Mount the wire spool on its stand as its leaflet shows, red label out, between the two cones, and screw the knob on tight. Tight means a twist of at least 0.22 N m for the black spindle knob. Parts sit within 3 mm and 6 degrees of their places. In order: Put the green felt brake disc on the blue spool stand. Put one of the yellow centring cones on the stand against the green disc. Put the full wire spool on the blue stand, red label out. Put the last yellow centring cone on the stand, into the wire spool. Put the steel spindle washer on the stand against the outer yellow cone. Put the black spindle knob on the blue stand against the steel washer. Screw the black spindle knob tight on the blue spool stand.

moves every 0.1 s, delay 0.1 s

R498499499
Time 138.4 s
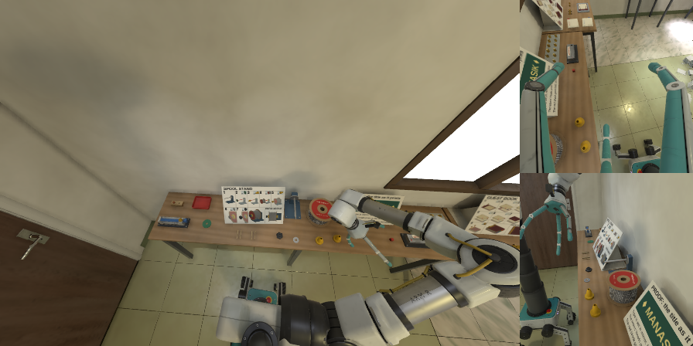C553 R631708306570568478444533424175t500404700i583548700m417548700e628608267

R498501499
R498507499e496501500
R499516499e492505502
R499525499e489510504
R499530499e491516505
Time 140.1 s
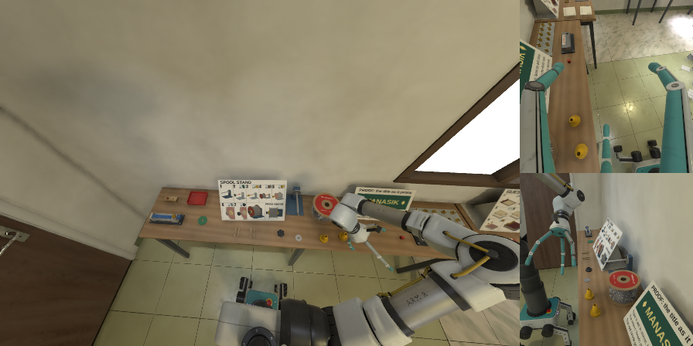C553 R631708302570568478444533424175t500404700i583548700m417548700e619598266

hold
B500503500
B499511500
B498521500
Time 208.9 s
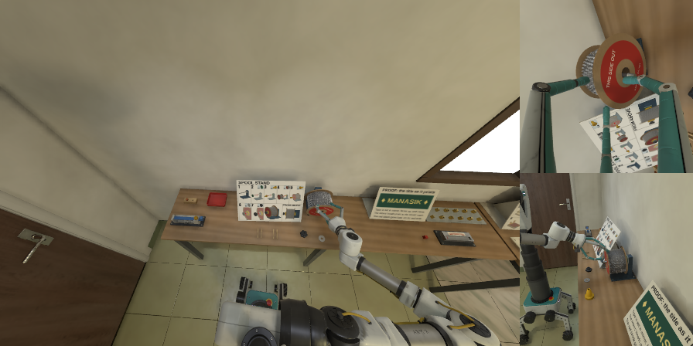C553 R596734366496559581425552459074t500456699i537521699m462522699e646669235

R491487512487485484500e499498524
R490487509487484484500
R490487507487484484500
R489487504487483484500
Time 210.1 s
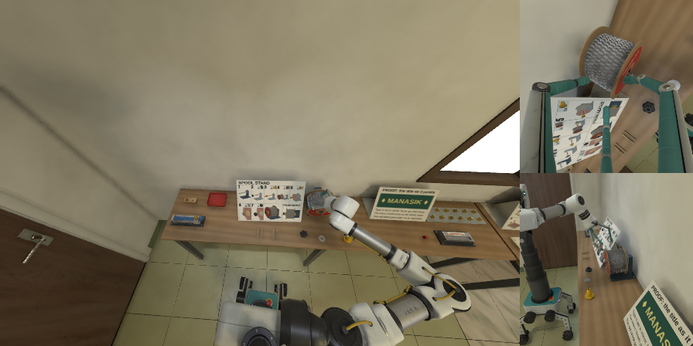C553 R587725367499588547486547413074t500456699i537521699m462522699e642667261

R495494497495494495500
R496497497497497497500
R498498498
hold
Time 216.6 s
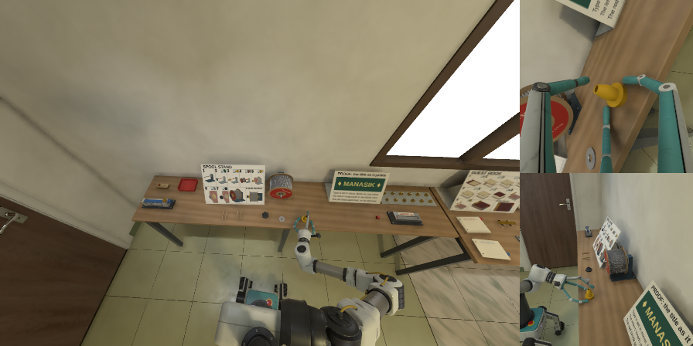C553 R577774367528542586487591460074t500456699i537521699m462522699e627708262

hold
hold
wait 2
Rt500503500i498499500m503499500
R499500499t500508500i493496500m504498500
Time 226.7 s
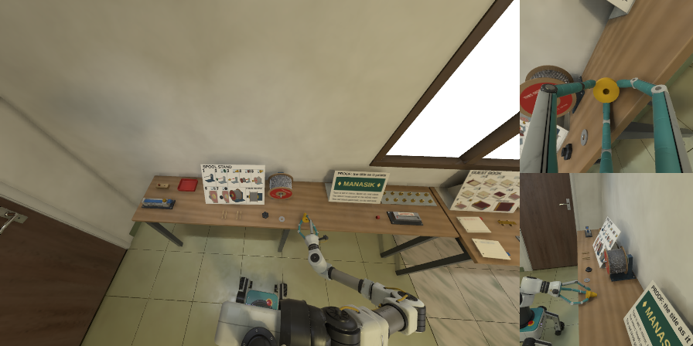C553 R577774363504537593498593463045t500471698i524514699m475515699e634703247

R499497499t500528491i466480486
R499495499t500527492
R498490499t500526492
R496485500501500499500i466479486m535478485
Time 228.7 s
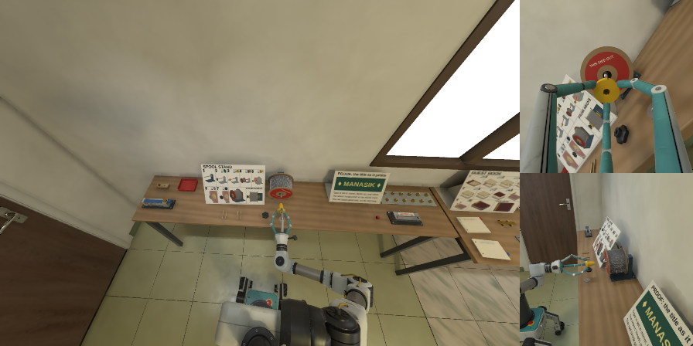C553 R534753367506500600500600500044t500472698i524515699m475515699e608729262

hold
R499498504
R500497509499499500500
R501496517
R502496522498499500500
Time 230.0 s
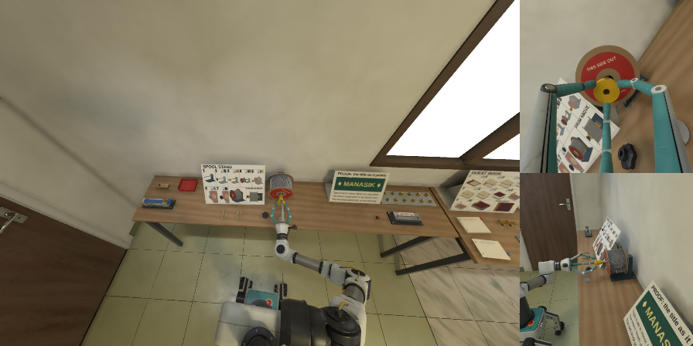C553 R535752383505503600500600497044t500472698i524515699m475515699e607726270

R501499531
R500498534
R501498532
R500498527
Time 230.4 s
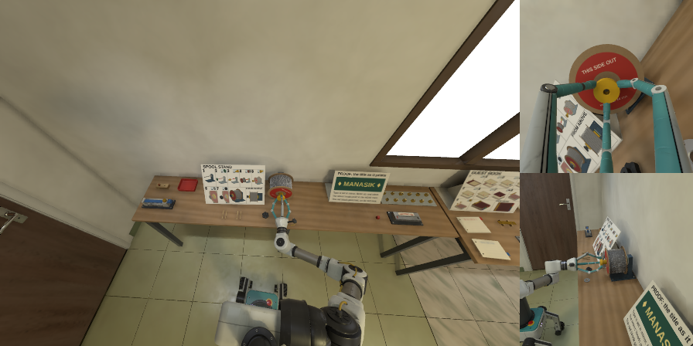C553 R535752393505503600500600497044t500473698i524515699m476515699e604726274

R500498520
R500497519t500526492m533479486
R499498510
hold
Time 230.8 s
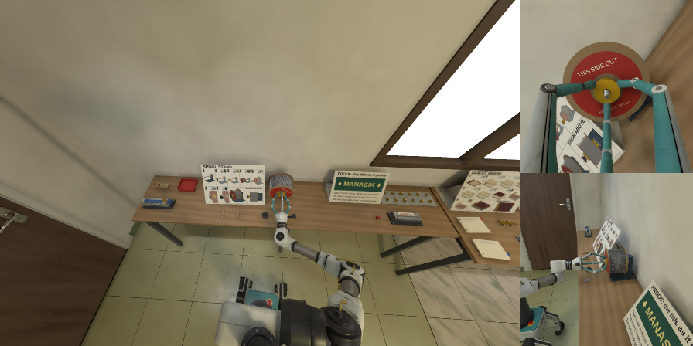C553 R535752398505503600500600497044t500473697i525515699m476516699e602726277

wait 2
Rt500513497i482489495m518489495
Rt500501500i500500501m500500501
Rt500499500i501500500m499500500
Rt500498500i501500500m499500500
Rt500498500i501501500m498500500
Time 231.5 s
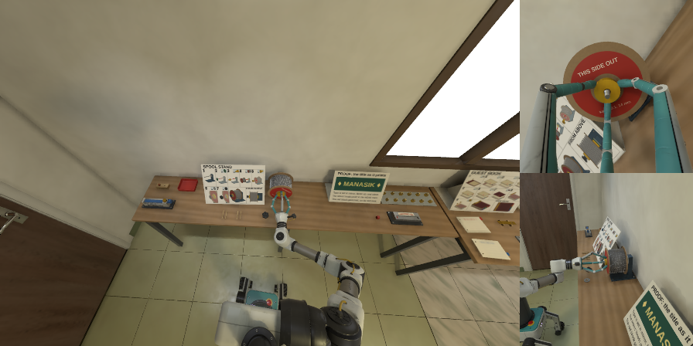C553 R535752398505503600500600497048t500471697i527516698m475517699e602726277

Rt500497500i502501500m497501500
Rt500489501i508505501m490504500
Rt500485502i511506501m487505501
Rt500484502i512506501m487504501
Rt500486502i510505501m492502501
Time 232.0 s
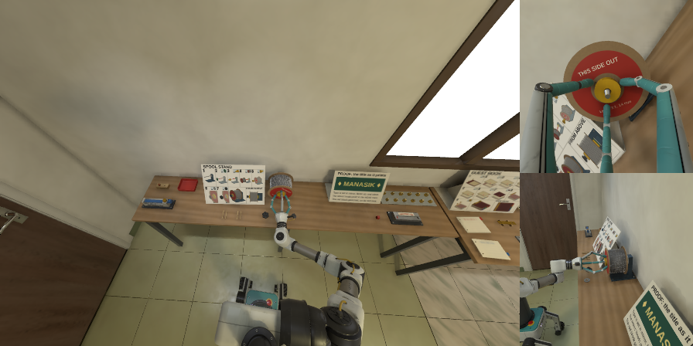C553 R535752398505503600500600497069t500463698i536521699m463522699e602726277

Rt500487502m495501500
Rt500493502i501501501m499500500
Rt500502501i495498500m505498500
Rt500513498i482490497m518491497
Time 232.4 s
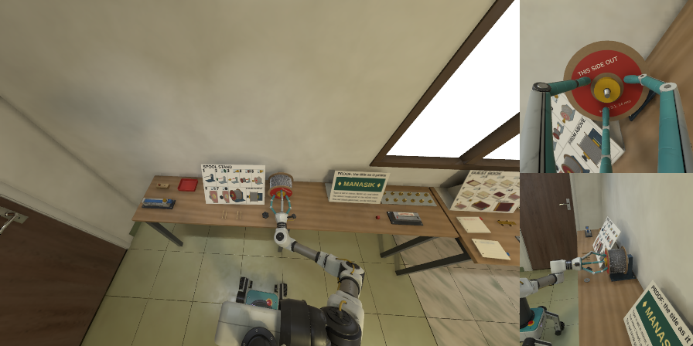C553 R535752398505502600500600498075t500459699i539523700m460522699e602726277

Rt500523495i470482493m530484493
R500500502i473484493m527485493
Rt500487503i509506502m490507502
Rt500482504i511509503m487509503
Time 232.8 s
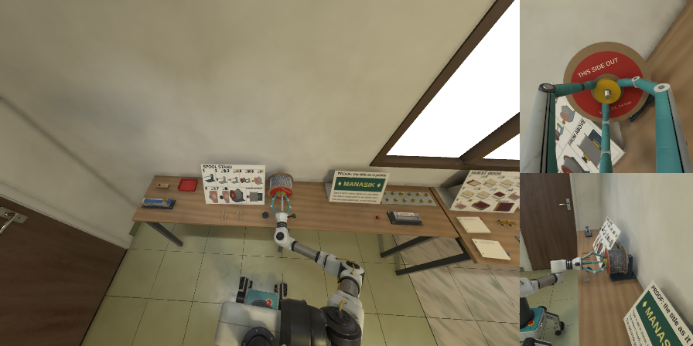C553 R535752398505503600500600497047t500472697i528514697m473514697e602726277

R499499498t500480504i513510503m486510503e504496501
R499498495t500483503i509507502m496503501
R499497487t500487501i504502500m502499499
R499498477i497498499m503498499
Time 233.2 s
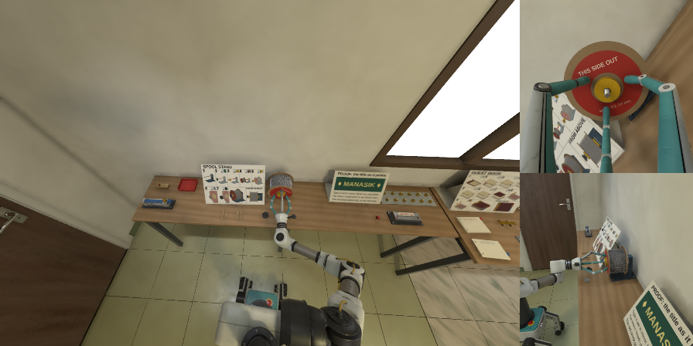C553 R535752396505502600500600498081t500451701i541524701m462522700e603725277

R498499467t500503499i495496499
R497499463t500508499
R497499466t500508499
R498499473
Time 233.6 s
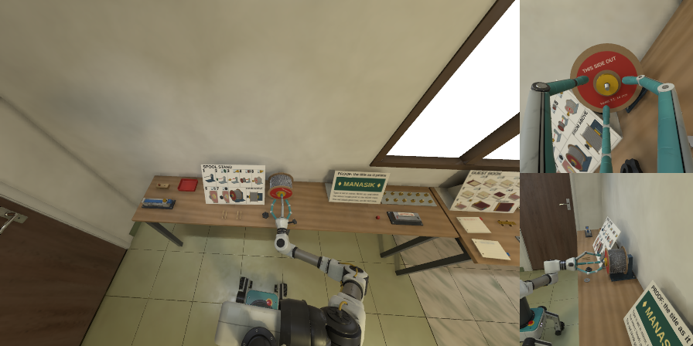C553 R535752386504503600500600497072t500457699i536521700m464521699e606726271

R498499481
hold
hold
hold
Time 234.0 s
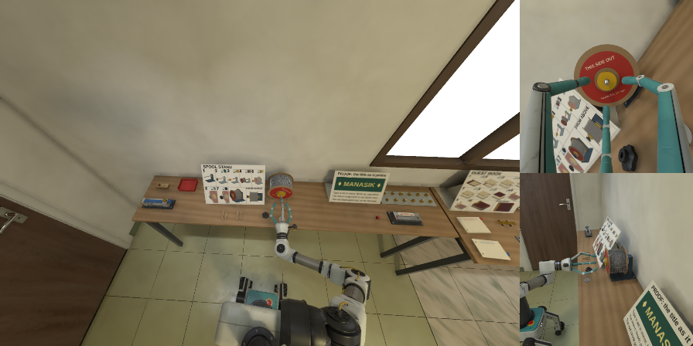C553 R535752382505503600500600497071t500458699i536521700m464521699e607727269

hold
hold
R499499499498500500500t500505500i496498500m504498500
R499499498496500500500
R500498497493501501500t500505500i496497500m504498500
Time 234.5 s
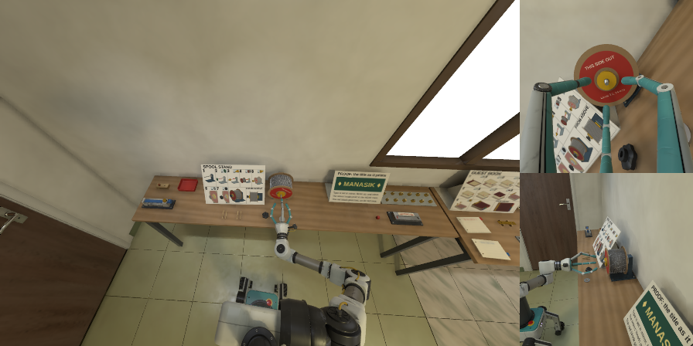C553 R534752381505505600500600495064t500462699i533519700m466520699e607727269

R500498496489502502500t500503500i495497499m504497500
R500498495485503504500t500512498i484491496m515491497e504496501
R500498494481504504500t500502500i497498500m503498500e504495504
R499497493478504505500t500497501i505503501m497502501
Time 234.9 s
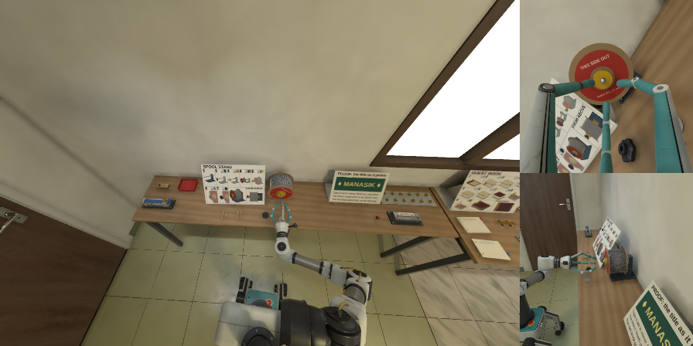C553 R535753380507519598496598481041t500471698i522513697m477513698e608726269

R499498492477504505500
R498498492476504505500
R499498492476505505500
R499498493475505505500
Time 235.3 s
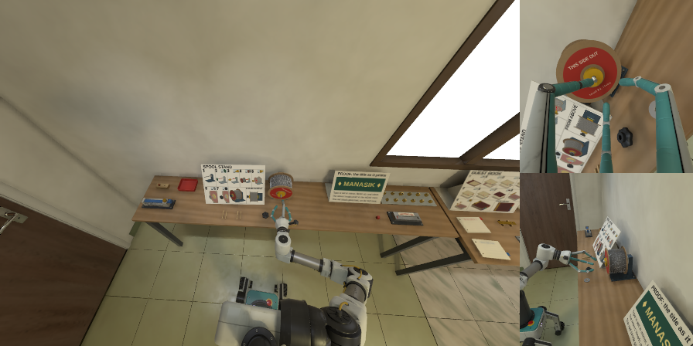C553 R536754378510544589489589457057t500465700i531518699m470517700e608724272

R499498493475505505500
R499498493475504506500
R499499493475504506500
R500499494475504506500
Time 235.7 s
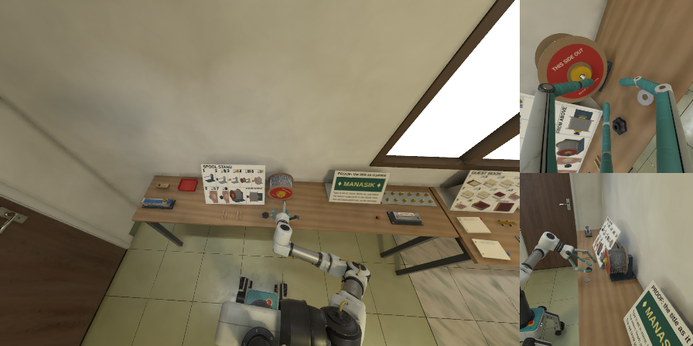C553 R536756375510567573481574435057t500465700i531518699m470517700e606722278

R500499494475505505500
R500499495475505505500
R500499495475505505500
R500499495475504506500
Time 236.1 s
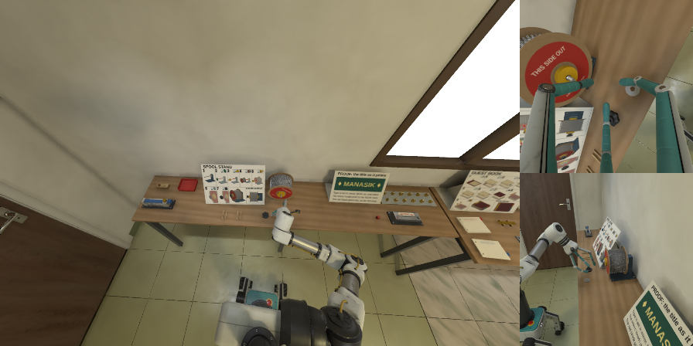C553 R537757372509585551473552419057t500465700i531518699m470517700e603719286

R501499495476504506500
R501500495476504506500
R501501496476504505500e492484522
R500504496477504505500e496479523
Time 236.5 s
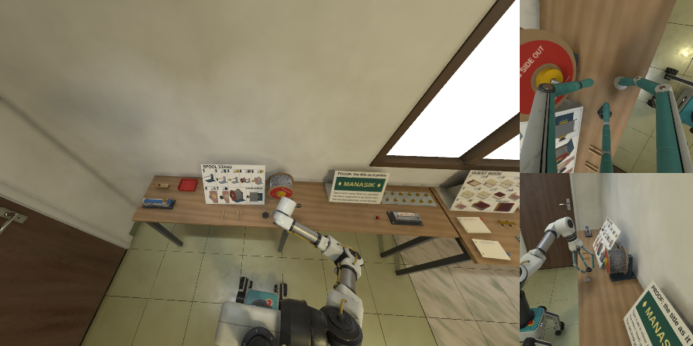C553 R537759369505596527467527410057t500465700i531518699m470517700e599716292

R500506497479504505500e500476522
R501509497482503504500e501479517
R501510497486503503500e501484512
R500510497491502502500e502488508
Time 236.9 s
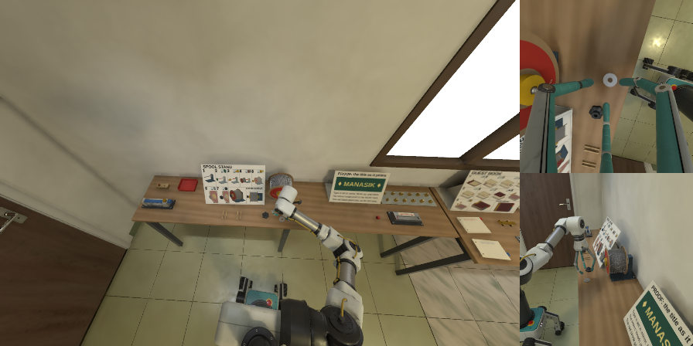C553 R537762366501600505462505408057t500465700i531518699m470517700e599709298

R499509498494501501500e503491505
R500506499e504494502
hold
hold
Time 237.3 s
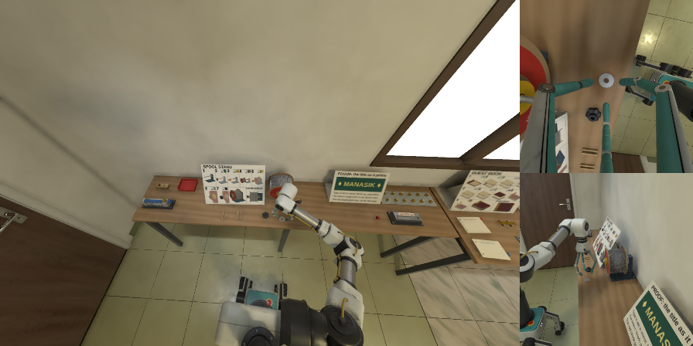C553 R537764365500600500461500408057t500465700i531518699m470517700e599707300

R499499499
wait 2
R499503499
R500508500
R500515500500501500500
R501521500
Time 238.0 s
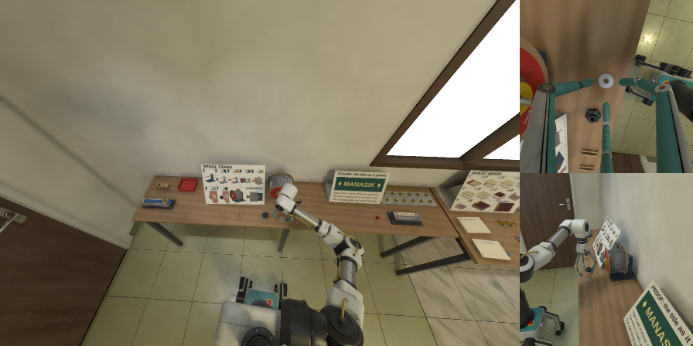C553 R537766366500600500461500408057t500465700i531518699m470517700e599707299

R500524500
R500525500
R500521499
R499517499
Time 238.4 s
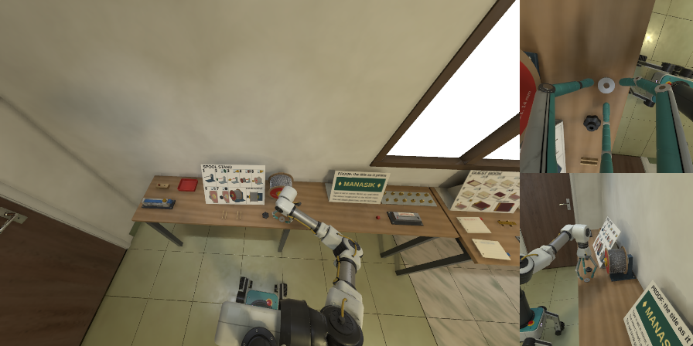C553 R538774366500600500461500408057t500465700i531518699m470517700e598710298

R499511499
R499506499
hold
R499500499
